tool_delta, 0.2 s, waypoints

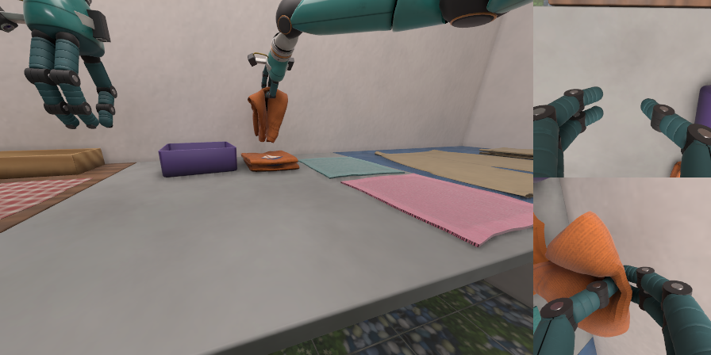R 3 -101 671, -23 51 83, -13 -86 49, 0, tips 0 -11 144, 12 5 147, -12 6 145. L -262 -8 284, 0 100 -1, -23 1 97, 39, tips 0 29 146, 12 -28 146, -12 -28 146. Base. Head -14 17. Camera 146, 0 30 96, 100 0 0

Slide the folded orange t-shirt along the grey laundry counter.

R500511530494500499500t500527484i500477487m500481489 L499500500499500500500t500500500i500500500m500500500 B500500500 E501501
